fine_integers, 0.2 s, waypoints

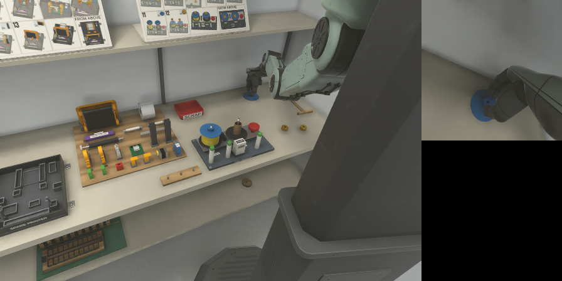R 844 -85 37, 0 0 -100, 100 4 0, 29, tips 20 32 149, 31 81 150, 8 81 150, -13 48 80. Base. Camera -332 297 747, 74 -11 -67, -10 -99 6
84384,-8547,3708,21741,22649,22,2938,1977,3224,14877,3055,8080,15016,846,8062,15000,-1327,4820,7959,0,0,0

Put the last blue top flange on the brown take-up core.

84345,-8464,2694,21725,22640,24,2281,1977,3724,14777,3055,7780,14916,846,7762,14900,-1326,4819,7968,10,-1,2
